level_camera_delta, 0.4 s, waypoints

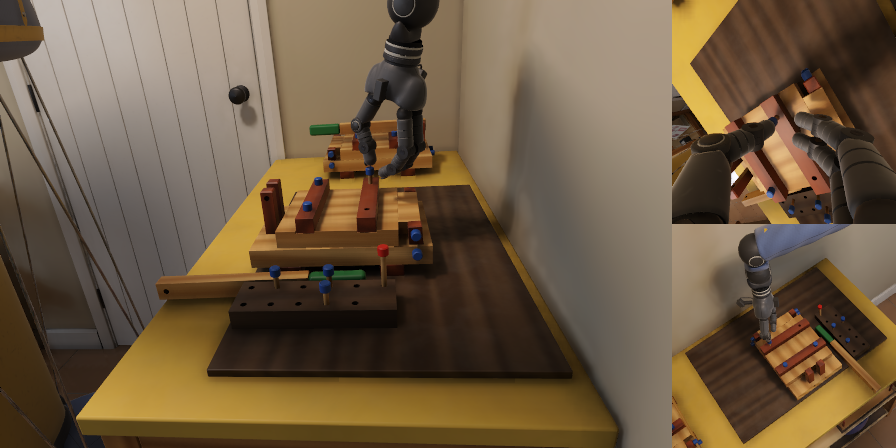R 65 228 795, -20 96 19, 70 28 -65, 24, tips 0 -23 176, 15 23 178, -15 22 178. Base. Camera 394, -3 40 92, 100 8 0

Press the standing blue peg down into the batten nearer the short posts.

R500502499500500500501t500501500i500500500m500499500 B500500500
